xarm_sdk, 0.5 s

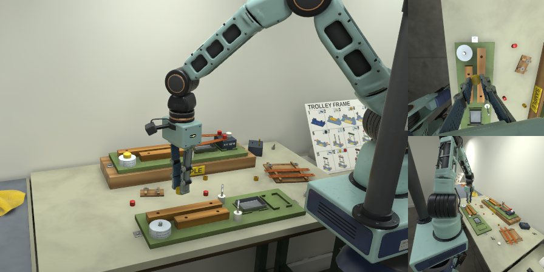R 324 397 129, 1 -1 -100, 97 25 0, 24. Base. Camera -573 757 627, 85 -40 -35, -41 -91 4
arm.set_servo_cartesian([323.6, 396.8, 129.1, 179.8, 0.7, 104.3])
arm.set_gripper_position(148)
base.move(0.0, 0.0, 0.0)

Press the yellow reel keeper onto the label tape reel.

arm.set_servo_cartesian([284.4, 466.1, 97.1, 179.8, 0.3, 104.3])
arm.set_gripper_position(89)
base.move(0.1, 0.0, 0.0)
